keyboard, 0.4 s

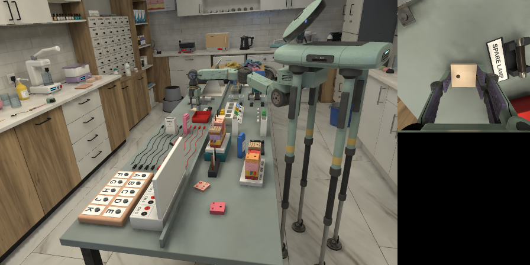R -64 612 1898, 0 100 0, 85 0 -53, 49. Base. Camera 631, -2 39 92, 100 6 0

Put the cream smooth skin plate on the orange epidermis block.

> d10 r50 s18 q10 x9
